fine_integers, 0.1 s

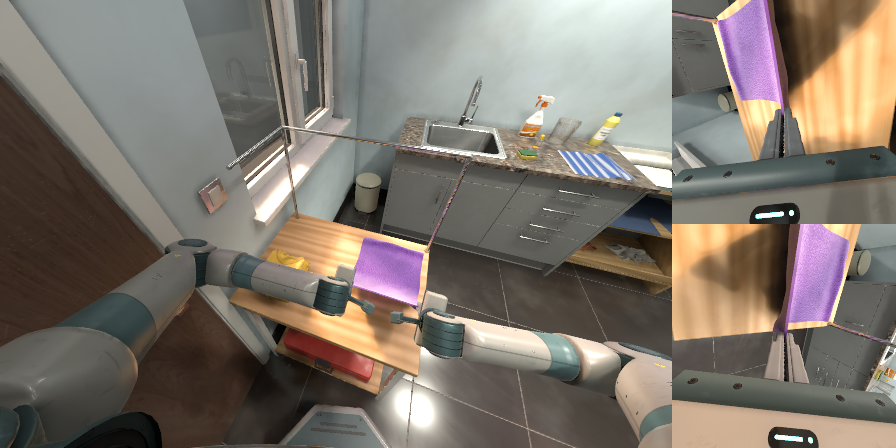R 460 -237 953, 58 -17 -80, 76 -22 61, 3. L 524 -12 954, 58 -17 -80, -77 22 -60, 3. Base. Head 4 45. Camera 136 4 1628, 70 5 -71, 7 -100 0
45998,-23710,95306,20559,15446,5201,264,52363,-1159,95441,-16009,21319,-7110,304,0,0,0,710,7853

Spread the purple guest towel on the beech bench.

43443,-22966,92619,20623,15531,5050,4,49809,-414,92763,-16044,21445,-7001,69,2,-2,-6,710,7866
